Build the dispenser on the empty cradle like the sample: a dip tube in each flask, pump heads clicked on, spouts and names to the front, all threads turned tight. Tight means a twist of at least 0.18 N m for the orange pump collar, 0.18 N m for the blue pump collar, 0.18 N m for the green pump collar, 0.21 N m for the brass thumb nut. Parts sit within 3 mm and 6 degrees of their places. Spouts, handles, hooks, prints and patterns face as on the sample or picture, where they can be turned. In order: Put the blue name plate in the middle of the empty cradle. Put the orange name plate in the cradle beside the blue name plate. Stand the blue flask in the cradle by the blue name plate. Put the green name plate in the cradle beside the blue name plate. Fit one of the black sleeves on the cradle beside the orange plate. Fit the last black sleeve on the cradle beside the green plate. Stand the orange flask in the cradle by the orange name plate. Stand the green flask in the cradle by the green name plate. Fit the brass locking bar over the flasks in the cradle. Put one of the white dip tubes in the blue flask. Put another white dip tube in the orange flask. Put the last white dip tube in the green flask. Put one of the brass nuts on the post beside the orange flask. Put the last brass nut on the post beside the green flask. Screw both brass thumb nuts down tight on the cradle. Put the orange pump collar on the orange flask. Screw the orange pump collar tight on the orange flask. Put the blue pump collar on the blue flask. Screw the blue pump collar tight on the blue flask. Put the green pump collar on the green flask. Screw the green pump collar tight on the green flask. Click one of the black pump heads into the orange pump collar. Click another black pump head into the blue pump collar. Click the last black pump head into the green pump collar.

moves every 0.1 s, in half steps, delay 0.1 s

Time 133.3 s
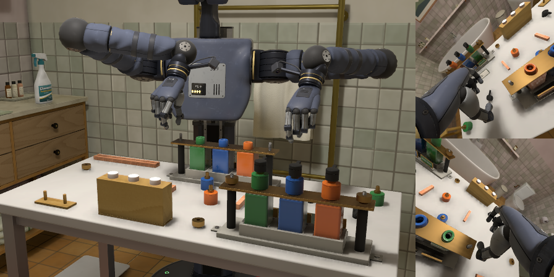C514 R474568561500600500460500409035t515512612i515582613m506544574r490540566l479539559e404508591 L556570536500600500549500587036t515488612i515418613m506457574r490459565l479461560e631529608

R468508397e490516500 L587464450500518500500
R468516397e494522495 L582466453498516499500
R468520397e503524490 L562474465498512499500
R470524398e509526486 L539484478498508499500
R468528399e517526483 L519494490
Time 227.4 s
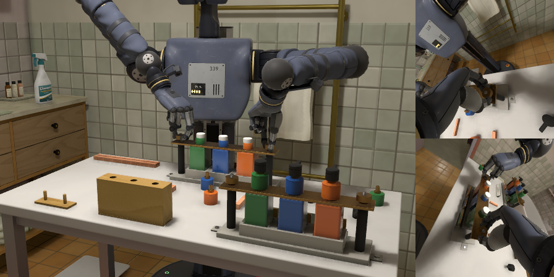C514 R479576572500600500576500435018t513530624i523564625m506562625r490543556l478542551e407475614 L539577545499600500508501400018t515470624i524436625m507438624r490457556l478458551e596525571

R503500505500528500500 L506500502497542497500e476476491
R503498505500542500500e476536478 L506500502497572497500e455440489
R503498505500534500500 L506500502500576497500e455440492
L506498502500562497500e468456498
R506498505499502502500 L507498501498538499500t505476492i498513496m499508497e482470500
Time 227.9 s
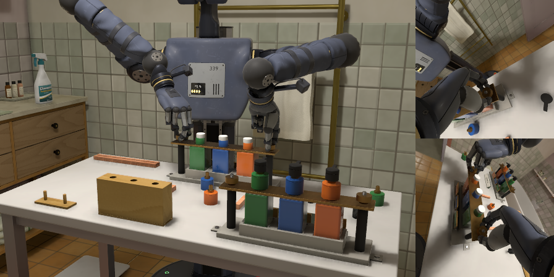C514 R479577572501600500556500417017t514530624i523564625m506562625r490543556l478542551e401482611 L539577546500600500463500407018t515470624i524436625m507438624r490457556l478458551e588516569

Lt505473490i498514495m499509496
hold
hold
Rt504517495i499491497m499491496e494508498 Lt503484495i498509497m500506498
Rt501503500i500499500m500498500 L507500501498498499500t500497500i500501500m500501500
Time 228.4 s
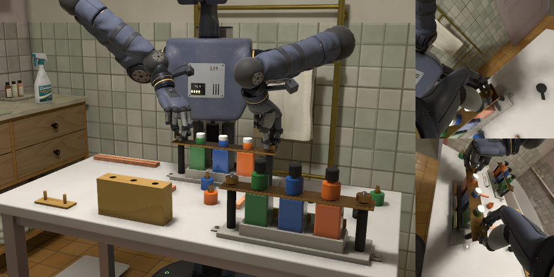C514 R479576572501600500555500416018t514530624i523564625m506562625r490543556l478542551e402483611 L539577546500600500448500415018t515470624i524436625m506438624r490457556l478458551e585513568

R505498504500494500500t500499500i500501500m500501500e488514496 L507500501498494499500t500501500i500499500m500499500
R505500504499488502500t500498500i500503500m501502500e483520496 L506500499498488499500t500502500i500497500m500497500
R503500505499470502500t500497499i500504499m500503499e472526500 L504500498498470499500t501502499i500496500m500496500
R502500504500454500500t501494500i500506500m500507500r500499501l500499501e466532503 L503500500498450499500t501505500i500493500m500493500r500501501l500501501
R502500501500446500500t501494500i500506500m500508499r500499502e469532503 L502500501500444500500t501505500i500495500m500493500r500501502
